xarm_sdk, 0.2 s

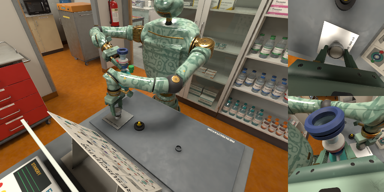R 409 -78 263, -3 86 -50, 100 4 0, 45. L 559 8 73, 0 1 -100, 99 17 0, 49. Base. Camera 925 489 625, -62 -49 -61, -63 77 2
right.set_servo_cartesian([408.7, -78.1, 263.3, 179.9, -59.7, 92.1])
right.set_gripper_position(351)
left.set_servo_cartesian([558.7, 8.4, 73.0, 179.8, -0.4, 99.7])
left.set_gripper_position(382)
base.move(0.0, 0.0, 0.0)

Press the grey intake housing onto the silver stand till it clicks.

right.set_servo_cartesian([408.5, -78.2, 264.0, 179.9, -59.8, 92.2])
right.set_gripper_position(301)
left.set_servo_cartesian([559.3, 8.3, 90.8, 179.9, -0.4, 99.7])
left.set_gripper_position(368)
base.move(0.0, 0.1, 0.0)
